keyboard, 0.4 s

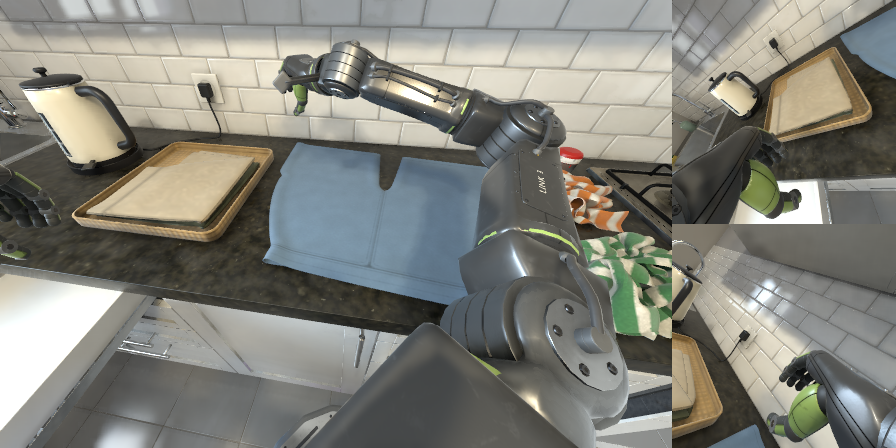R -105 182 615, -34 79 52, -42 -62 66, 46, tips 15 17 124, 21 77 125, 4 78 125, -12 79 122, -27 81 109. L -417 238 226, 0 100 -1, 26 -1 -96, 47, tips 15 -16 124, 21 -78 125, 4 -78 125, -12 -79 122, -27 -81 109. Base. Head -40 44. Camera 1280, 0 70 72, 100 0 0

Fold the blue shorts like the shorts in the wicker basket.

R> a1 f18 w16 k6 e1 l4 thumb 0 -7 1 index 0 4 1 middle 0 2 1 L> d56 r2 w28 e14 thumb 0 7 1 index 0 -5 1 middle 0 -2 1
